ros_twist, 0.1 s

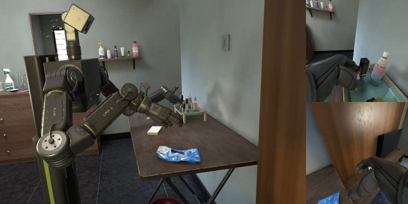R 496 -253 982, 50 50 -71, 71 -71 0, 56, tips 13 5 104, 20 74 105, 5 73 105, -8 34 55, -18 33 50. L 583 585 856, 72 16 -67, 21 -98 0, 12, tips 14 -25 105, 20 -50 106, 6 -50 105, -8 -36 47, -18 -35 42. Base. Camera 472 -1096 1252, -6 97 -22, 100 4 -6

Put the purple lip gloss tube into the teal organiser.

right_twist: {linear: {x: 0.000, y: 0.000, z: 0.000}, angular: {x: 0.00, y: 0.00, z: 0.00}}
right_gripper: {position: 0.056}
right_thumb: {thumb_x: 0.000, thumb_y: 0.000, thumb_z: 0.000}
right_index: {index_x: 0.000, index_y: 0.000, index_z: 0.000}
right_middle: {middle_x: 0.000, middle_y: 0.000, middle_z: 0.000}
right_ring: {ring_x: 0.000, ring_y: 0.000, ring_z: 0.000}
right_little: {little_x: 0.000, little_y: 0.000, little_z: 0.000}
left_twist: {linear: {x: 0.000, y: 0.000, z: 0.005}, angular: {x: 0.00, y: 0.00, z: 0.00}}
left_gripper: {position: 0.010}
left_thumb: {thumb_x: -0.005, thumb_y: 0.041, thumb_z: 0.005}
left_index: {index_x: 0.005, index_y: -0.025, index_z: 0.005}
left_middle: {middle_x: 0.005, middle_y: -0.021, middle_z: 0.005}
left_ring: {ring_x: 0.000, ring_y: 0.000, ring_z: 0.000}
left_little: {little_x: 0.000, little_y: 0.000, little_z: 0.000}
cmd_vel: {linear: {x: 0.000, y: 0.000}, angular: {z: 0.00}}
